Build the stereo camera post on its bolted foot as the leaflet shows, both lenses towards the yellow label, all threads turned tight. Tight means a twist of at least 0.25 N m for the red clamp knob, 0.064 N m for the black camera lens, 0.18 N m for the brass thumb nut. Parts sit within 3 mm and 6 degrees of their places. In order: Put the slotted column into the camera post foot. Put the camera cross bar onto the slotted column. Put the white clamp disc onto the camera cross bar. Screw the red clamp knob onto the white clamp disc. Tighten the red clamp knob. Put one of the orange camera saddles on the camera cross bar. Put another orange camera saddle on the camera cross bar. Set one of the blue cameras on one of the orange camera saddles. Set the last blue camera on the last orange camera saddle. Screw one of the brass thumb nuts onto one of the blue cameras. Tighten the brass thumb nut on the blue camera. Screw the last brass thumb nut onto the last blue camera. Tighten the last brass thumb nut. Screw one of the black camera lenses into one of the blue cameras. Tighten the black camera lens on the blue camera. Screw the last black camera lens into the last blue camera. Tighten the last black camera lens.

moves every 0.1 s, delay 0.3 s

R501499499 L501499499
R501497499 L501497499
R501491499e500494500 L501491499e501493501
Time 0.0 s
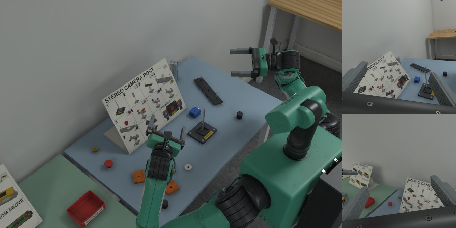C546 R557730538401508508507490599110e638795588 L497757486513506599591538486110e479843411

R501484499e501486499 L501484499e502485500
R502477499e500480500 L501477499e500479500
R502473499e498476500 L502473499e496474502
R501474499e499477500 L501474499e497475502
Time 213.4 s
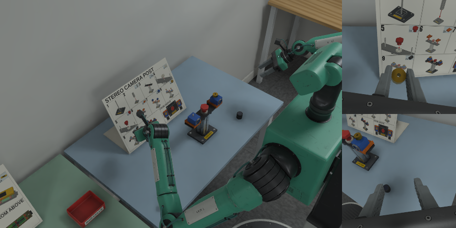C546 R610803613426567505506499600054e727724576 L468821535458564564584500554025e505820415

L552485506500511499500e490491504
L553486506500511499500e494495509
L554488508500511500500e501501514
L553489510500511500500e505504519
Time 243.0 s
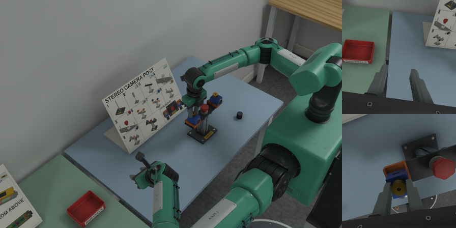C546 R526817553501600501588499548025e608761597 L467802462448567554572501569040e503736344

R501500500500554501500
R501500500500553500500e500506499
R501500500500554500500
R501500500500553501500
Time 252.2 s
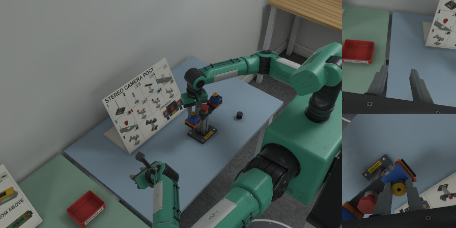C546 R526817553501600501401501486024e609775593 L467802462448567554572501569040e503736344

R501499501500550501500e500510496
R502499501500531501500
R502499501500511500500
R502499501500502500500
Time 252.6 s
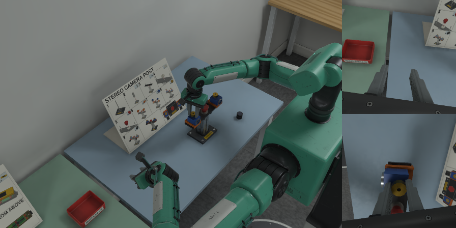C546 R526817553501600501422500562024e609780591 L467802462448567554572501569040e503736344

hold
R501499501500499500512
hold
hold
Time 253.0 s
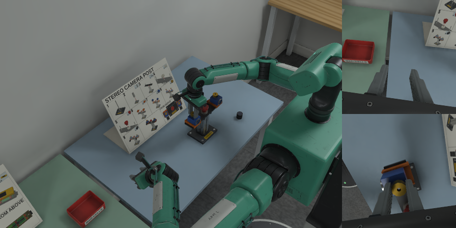C546 R526817553500600501435500576024e609780591 L467802462448567554572501569040e503736344

R502499500
R502499499500497500500
R502499499500479500500
R501499500500459500500
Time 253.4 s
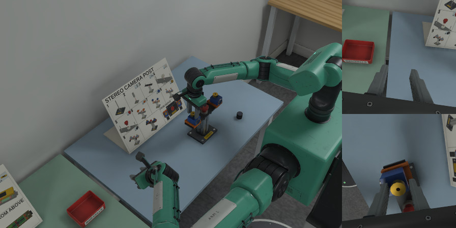C546 R526817554501600501434500575036e609780591 L467802462448567554572501569040e503736345

R501499500500451500500e499488504
R502499500500450500500
R502499500500449500500
R502499500500449500500
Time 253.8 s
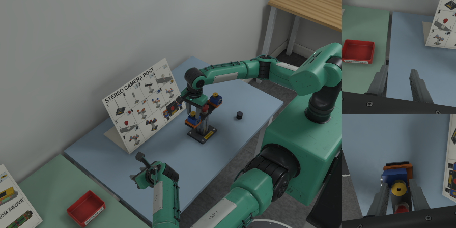C546 R526817553501600501409500543036e609777592 L467802462448567554572501569040e503736344

R501499500500449500500e499489503
R501499500500449500500
R502499500500450500500
R501499500500450500500
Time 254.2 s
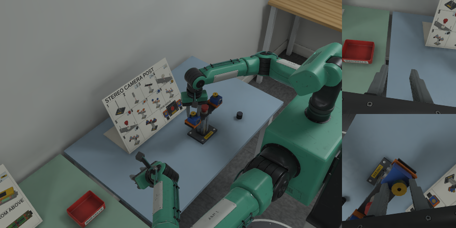C546 R526817553501600501406501467036e609773594 L467802462448567554572501569040e503736344

R501499500500450500500e498490502
R502499500500450500500
R502499500500449500500
R502499500500449500500
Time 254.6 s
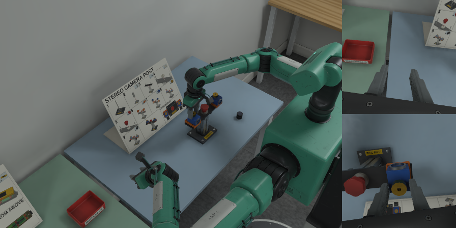C546 R526817553500600501455501410036e609769595 L467802462448567553572501569040e503736344

R501499500500450500500e498491501
R501499500500450500500
R501499500500450500500
R502499500500450500500
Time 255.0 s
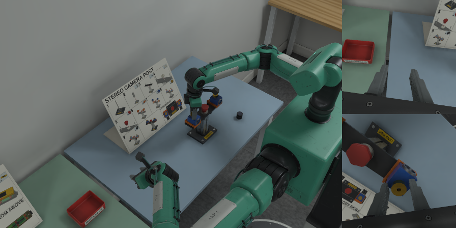C546 R526817553500600501531501405036e608765596 L467802462448567554572501569040e503736344

R502499500500450500500e499492501
R502499500501449500500
R501499500501449500500
R501499500500450500500
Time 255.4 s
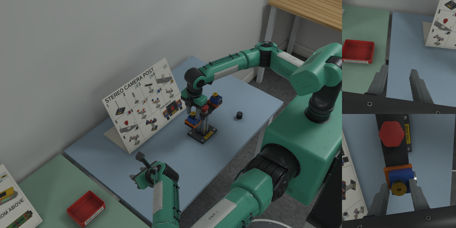C546 R526817553501600501588500453036e608762596 L467802462448567554572501569040e503736344

R501499500500450500500
R502499500500452500500e500494501
R502499500500467500500
R502499500500483500500
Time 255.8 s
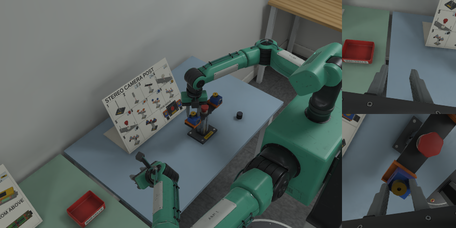C546 R526817553501600501596499529036e608760596 L467802462448567554572501569040e503736344

hold
hold
hold
R501499500500500500476
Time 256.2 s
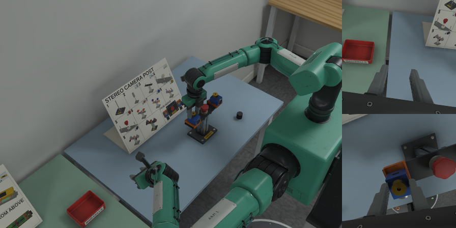C546 R526817553501600501576499566036e608759597 L467802462448567554572501569040e503736344

hold
hold
hold
R501499500500511501500
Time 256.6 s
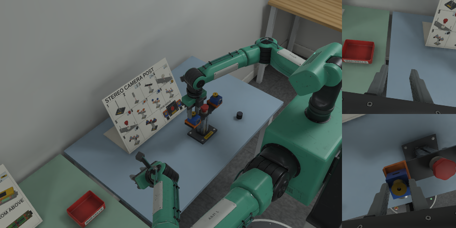C546 R526817553501600501576498566024e608759597 L467802462448567554572501569040e503736344

R501499500500532501500
R501499500500547501500e499503499
R501499500499550501500
R501499500499551501500
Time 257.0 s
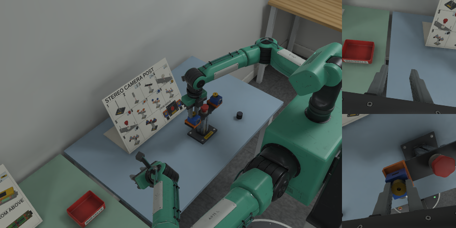C546 R526817553501600502588499547024e608760597 L467802462448567554572501569040e503736344

R501499500500551500500
R501499501500551500500
R502499500500551500500e500505499
R502499501500551500500
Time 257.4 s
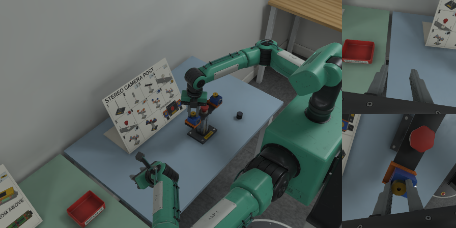C546 R526817553501600501596500471024e608762596 L467802462448567554572501569040e503736344

R502499500500551500500
R502499500500551501500
R502499500500550501500e499506498
R502499500500551500500
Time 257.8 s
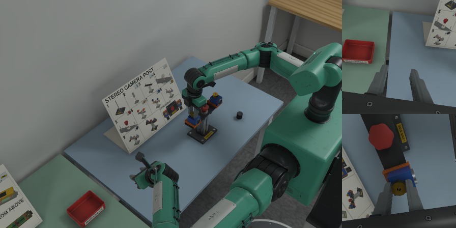C546 R526817553501600501548501412024e608765596 L466802462448567554572501569040e503736344

R501499500500551500500
R501499500499551500500
R502499500499550500500e500506498
R502499500500551501500
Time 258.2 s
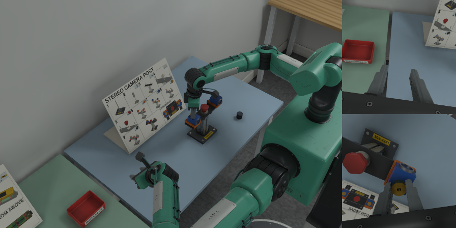C546 R526817553500600502472502404024e609769595 L467802462448567554572501569040e503736344

R502499500500551501500
R501499500500548501500
R501499500500542501500
R501499500500537501500e499505498
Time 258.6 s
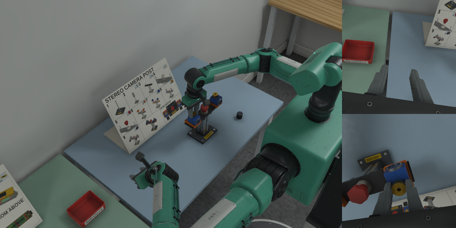C546 R526817553501600501413501450024e609772594 L466802462448567554572501569040e503736344

R501499500500534501500
R502499501500526500500
R502499500500513500500
hold
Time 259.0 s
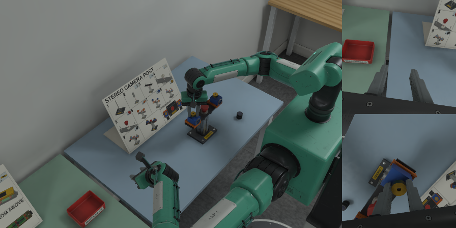C546 R526817553500600502400500506026e609775593 L467802462448567554572501569040e503736344

hold
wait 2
R501499500499503500500
R501499500499518500500
R501499500500531501500
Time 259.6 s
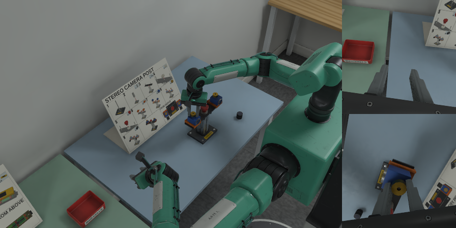C546 R526817554501600502401500517025e609776593 L467802462448567554572501569040e503736344

R501499500500523501500
hold
hold
hold
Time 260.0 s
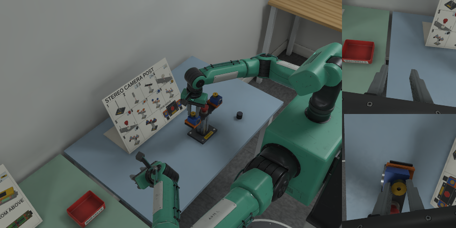C546 R526817553500600501411500545025e609778592 L467802462448567554572501569040e503736344

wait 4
R501499501500517500500e498500499
R501499501500532500500
R500499500500523500500
R500499500501509500490
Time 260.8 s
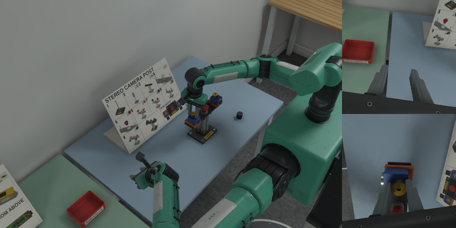C546 R526817553500600501413500550024e609778592 L467802462448567554572501569040e503736344

R500499501501503501490
R500499501500501501490
hold
hold
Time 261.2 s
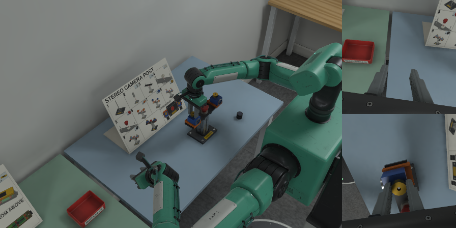C546 R526817553501600501430500571025e609780591 L467802462448567554572501569040e503736344

R500499501500500500511
hold
hold
hold
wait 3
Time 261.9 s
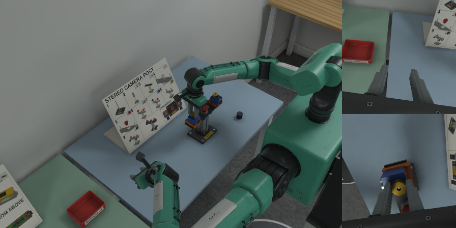C546 R526817553501600501430500572025e608779591 L467802462448567554572501569040e503736344

R502499499
R503499499500491501500
R502499500500473501500
R502499500500461500500
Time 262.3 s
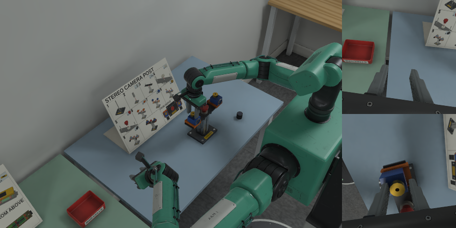C546 R526817554501600501430500572036e608779591 L466802462448567554572501569040e503736344

R501499500500458500500e498489503
R501499500500458500500
R502499500500458500500
R502500500500466500500
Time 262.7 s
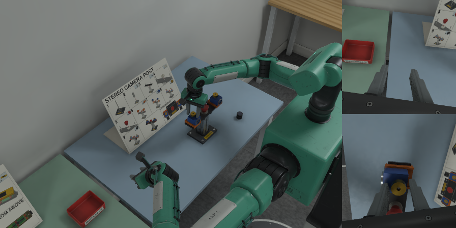C546 R526817553500600501404500528036e609776593 L467802462448567554572501569040e503736344

R501499500500479500500
R501499500500490500500
hold
hold
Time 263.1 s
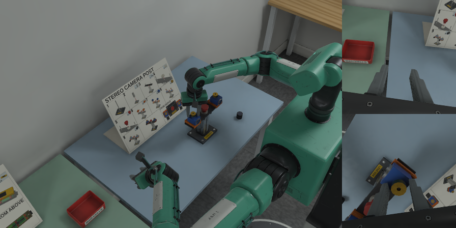C546 R526817554500600501402500479036e609774594 L467802462448567554572501569040e503736344

R502499500500500500476
hold
hold
hold
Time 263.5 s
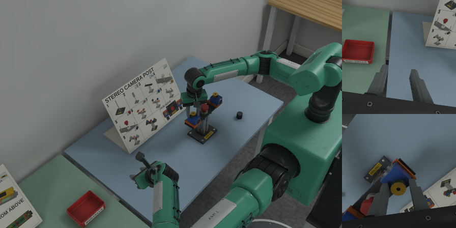C546 R526817554500600501403501476028e609774594 L467802462448567554572501569040e503736344

R501499500500503500500
R501499500500517500500
R501499500500530500500e499504498
R501499500500523501500
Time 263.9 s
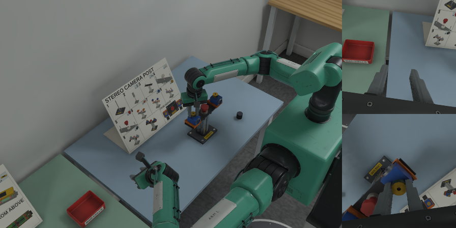C546 R526817554501600501403501477024e609774594 L467802462448567554572501569040e503736344

R501499500500509501500
hold
hold
hold
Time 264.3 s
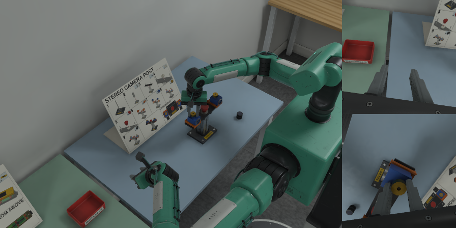C546 R526817554500600501400500506025e609775593 L467802462448567554572501569040e503736344

hold
R501499500500503500500
R501499500500518500500
R501499500500531500500
R501499500500524501500
hold
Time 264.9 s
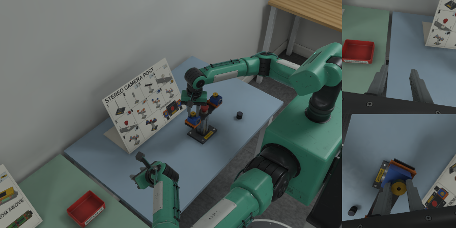C546 R526817554501600501401501517026e609776593 L467802462448567554572501569040e503736344

hold
hold
R500499500500518500500e498500499
R500499500500532500500
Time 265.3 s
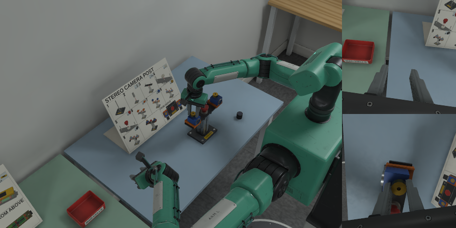C546 R526817554500600501407500537025e609777592 L467802462448567554572501569040e503736344

R500499500500523501500
hold
hold
R501499501500502500500
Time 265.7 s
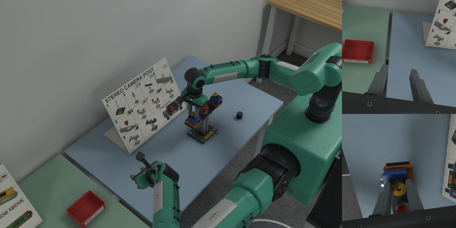C546 R526817553501600501422500562024e609779592 L467802462448567554572501569040e503736344

hold
hold
R501499501500501500516 L506501500501497497508
L510504501501494492500
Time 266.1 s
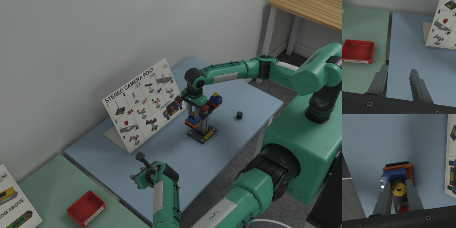C546 R526817553501600501423500564024e608779592 L467802462448567554572501569040e503736344

L515510501502489487500e504565498
R501498500 L520516501502484482500e506585503
R501493500 L523520502501482479500
R502487501500499501500 L523524503501480479500
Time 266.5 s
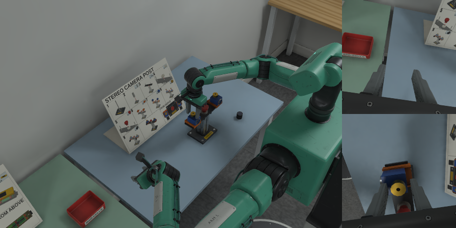C546 R526817554501600501423500564040e608779592 L470805462451572550565491576048e504750343

R505483503501494501500 L521527503500478479500
R509481505501489502500 L519528502498477480500
R513485509502481503500 L517529501497477481500
R517491512504473503500 L516530500497476482500
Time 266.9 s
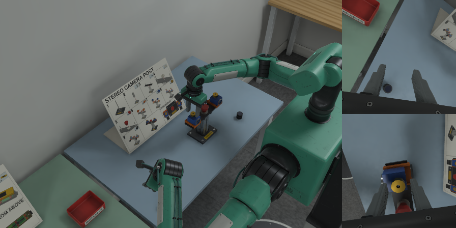C546 R526813554500600502421499561040e608776593 L479816463463585538533474591048e505779350

R520495514505468503500 L515530500496475484500e506538525
R521497515505467503500 L514530500495475485500e507537525
R522497516506467502500 L513531500494474485500e508533525
R521497515507467502500 L511530499493474486500e508529524
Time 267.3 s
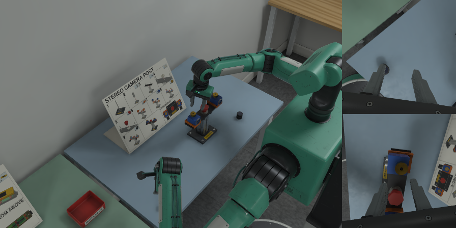C546 R533808559494600506404493527040e617773598 L486829463477595523490474596048e507797360

R521498515507467502500 L510529499492475488500e508526523
R522499515508468501500 L509526499493478490500
R522498516509467501500 L507520499494483493500e501510513
R521498515509468500500e530488509 L504512499496489496500e494499507
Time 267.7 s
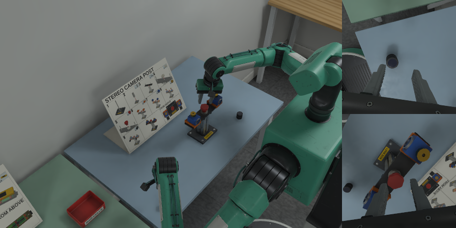C546 R542808565487599511403490476040e629769603 L490843463492599507450490586048e511809370

R521497515510468499500 L502505499498495498500e494496503
R521497515510468499500
R522498516511467499500 L501499499500500500500
R522498516512468499500
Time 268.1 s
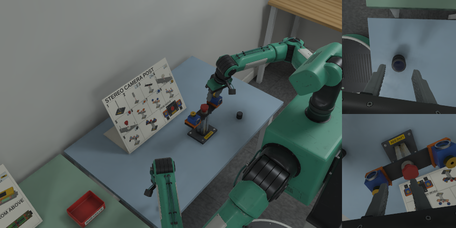C546 R551807572480597516427496432040e643764607 L492850463499600500434500575048e510811373

R522498515512469498500
R521498515512469497500
R521498515513469497500
R521498515514469497500e533489498
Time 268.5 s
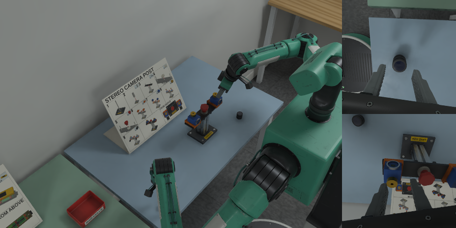C546 R560806579473594521468512406040e658760609 L492850463500600500434500575048e510811373

R521498515514470497500e535488497
R522498515515470497500
R522498515516470496500
R521498515516470495500
